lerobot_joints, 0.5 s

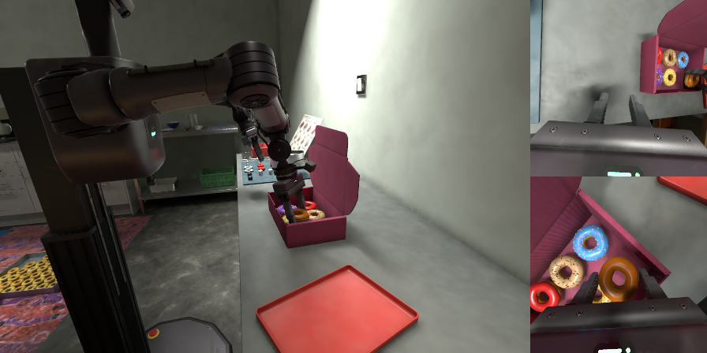R joints 97 10 -116 87 -73 -5 30, 513 -63 73, 19 -18 -96, -68 -73 0, 66. L joints 104 84 -107 113 -60 12 -60, 472 309 168, 28 -40 -87, -7 -92 39, 35. Torso joints 732. Base. Camera 306 -732 431, 16 94 -31, 98 -19 -6
{"right_j1.pos": 97.3, "right_j2.pos": 10.3, "right_j3.pos": -115.8, "right_j4.pos": 87.2, "right_j5.pos": -73.4, "right_j6.pos": -5.0, "right_j7.pos": 30.0, "right_grip.pos": 60, "left_j1.pos": 104.0, "left_j2.pos": 84.3, "left_j3.pos": -107.4, "left_j4.pos": 112.5, "left_j5.pos": -59.7, "left_j6.pos": 12.3, "left_j7.pos": -59.9, "left_grip.pos": 32, "t1.pos": 732.0, "forward.pos": 0.0, "left.pos": 0.0, "turn_left.pos": 0.0}

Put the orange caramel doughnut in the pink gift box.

{"right_j1.pos": 91.7, "right_j2.pos": 9.2, "right_j3.pos": -118.7, "right_j4.pos": 81.6, "right_j5.pos": -68.7, "right_j6.pos": -7.8, "right_j7.pos": 27.6, "right_grip.pos": 73, "left_j1.pos": 104.0, "left_j2.pos": 84.3, "left_j3.pos": -107.4, "left_j4.pos": 112.5, "left_j5.pos": -59.7, "left_j6.pos": 12.4, "left_j7.pos": -59.9, "left_grip.pos": 32, "t1.pos": 732.1, "forward.pos": 0.0, "left.pos": 0.0, "turn_left.pos": 0.0}
